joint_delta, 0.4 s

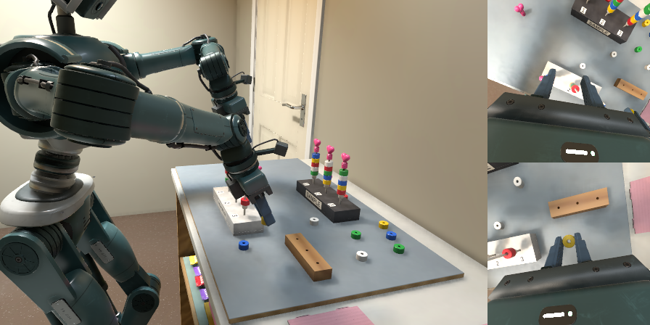R joints 97 57 -112 117 -116 58 56, 480 -223 116, 42 9 -90, 22 -98 0, 23. L joints 103 18 -97 108 -100 94 115, 445 45 222, 36 19 -91, 44 -90 -1, 49. Torso joints 421. Base. Camera 367 -906 460, 8 95 -31, 100 -8 2

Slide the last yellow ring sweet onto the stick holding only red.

R541397550566533599638496 L462600450494462486560500 B500500500
